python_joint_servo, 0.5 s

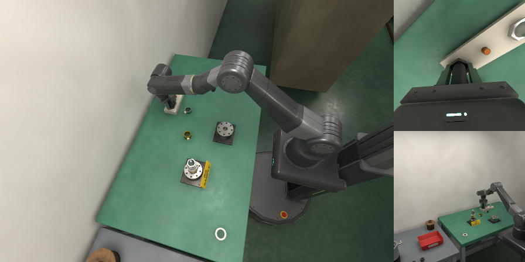R joints 4 66 42 0 73 -154, 754 -119 891, 0 0 -100, -50 -86 1, 40. Torso joints 466. Base. Camera 416 417 1683, 17 -45 -88, -96 -26 -6
arm.servo_j([0.076, 1.145, 0.727, -0.003, 1.273, -2.690])
arm.gripper.move(0.040)
torso.move(0.466)
base.move(0.000, 0.000, 0.000)

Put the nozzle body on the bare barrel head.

arm.servo_j([0.068, 1.000, 0.837, -0.003, 1.303, -2.682])
arm.gripper.move(0.030)
